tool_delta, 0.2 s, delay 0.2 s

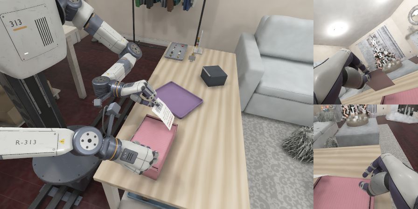R 13 502 322, 37 74 56, 85 -2 -52, 4, tips 15 33 124, 16 60 125, 6 43 74, -10 40 66, -22 39 59. L 24 453 494, 81 53 -24, -54 84 5, 0, tips 15 -41 123, 17 -51 125, 7 -45 63, -10 -43 56, -22 -42 51. Base. Camera 638, 4 68 74, 100 -6 0

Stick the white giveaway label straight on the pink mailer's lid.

R499500500500500500501t500499500i500500501m500500500r500500501l500500500 L568518500500508503500t502488495i502512495m500501501r500500500l501500500 B500500500
